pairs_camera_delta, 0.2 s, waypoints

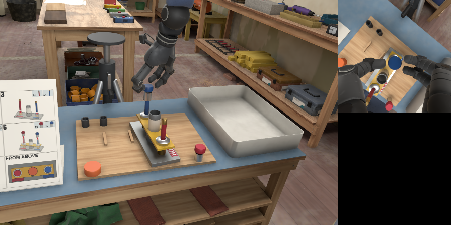R -71 -85 937, -34 68 65, 60 -37 71, 40, tips 0 -32 158, 15 30 160, -15 31 160. Camera 582, 9 -86 -50

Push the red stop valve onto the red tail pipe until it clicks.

position x=+23 y=+7 z=-18 rotation rx=+0.0 ry=+0.0 rz=-0.1 grip=+1 thumb thumb_x=+0 thumb_y=-1 thumb_z=+0 index index_x=+0 index_y=+1 index_z=+0 middle middle_x=+0 middle_y=+0 middle_z=+0
